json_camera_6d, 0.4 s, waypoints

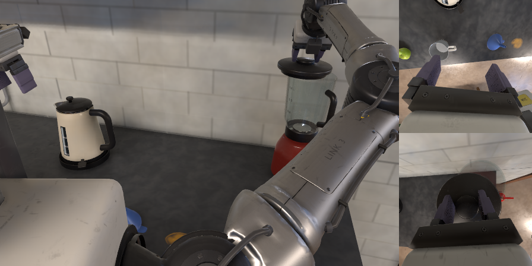R 296 -220 840, 8 41 91, 99 8 -12, 50. L -465 -123 759, 17 78 60, 88 14 -44, 94. Base. Camera 1550, 0 -87 -50
{"right": {"position": [0.296, -0.220, 0.840], "rotation": [0.118, -0.908, 0.402, 0.990, 0.076, -0.117], "gripper": 0.050}, "left": {"position": [-0.465, -0.123, 0.759], "rotation": [0.434, -0.603, 0.669, 0.884, 0.143, -0.444], "gripper": 0.094}, "base": [0.000, 0.000, 0.000]}

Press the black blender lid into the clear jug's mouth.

{"right": {"position": [0.308, -0.224, 0.850], "rotation": [0.117, -0.909, 0.401, 0.990, 0.076, -0.118], "gripper": 0.040}, "left": {"position": [-0.465, -0.123, 0.759], "rotation": [0.434, -0.603, 0.669, 0.884, 0.143, -0.444], "gripper": 0.094}, "base": [0.000, 0.000, 0.000]}
